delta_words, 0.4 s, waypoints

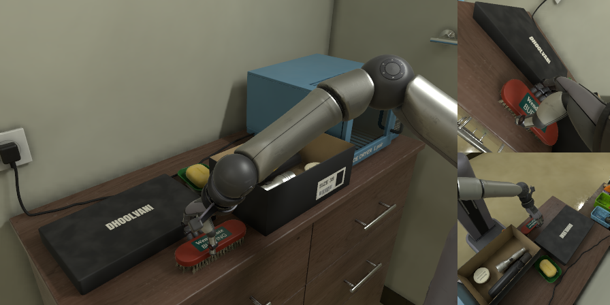R -57 495 566, 5 100 -6, -66 8 75, 54, tips 13 6 105, 18 73 105, 3 73 105, -10 73 102. Camera 1375, 0 47 88, 100 1 0

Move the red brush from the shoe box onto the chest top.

R right 7 up 54 near 6 tipaway 5 tipleft 5 open 13t500493500i500506500m500506500r500507500
